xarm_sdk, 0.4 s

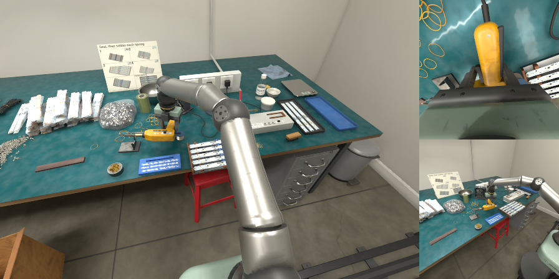R 698 189 72, 1 8 -100, -36 -93 -7, 57. Base. Camera 13 134 641, 70 -14 -70, -20 -98 0
arm.set_servo_cartesian([698.3, 188.9, 71.7, -175.8, 1.3, -21.3])
arm.set_gripper_position(443)
base.move(0.0, 0.0, 0.0)

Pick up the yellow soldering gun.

arm.set_servo_cartesian([682.6, 134.6, 120.4, -184.8, -4.2, -16.9])
arm.set_gripper_position(364)
base.move(0.0, 0.2, 0.0)
